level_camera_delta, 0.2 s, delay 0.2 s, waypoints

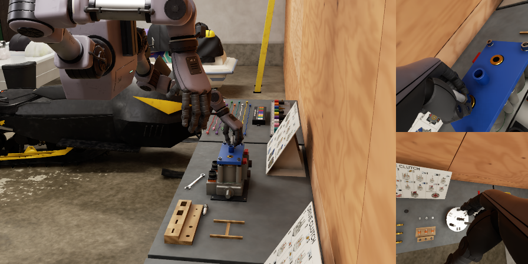R -37 301 1007, -36 89 29, 61 46 -64, 96, tips 15 -12 123, 26 105 124, 5 106 125, -16 106 122, -40 102 103. L 142 756 1966, -1 100 1, -82 -1 57, 14, tips 16 -32 124, 22 -62 126, 5 -61 125, -11 -40 62, -27 -38 57. Base. Camera 1753, -1 33 94, 100 2 0

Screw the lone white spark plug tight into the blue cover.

R500500500501500500500t500500500 L501498500499594500486t500492498i499507498m500505498r500500497l500500497 B500500500
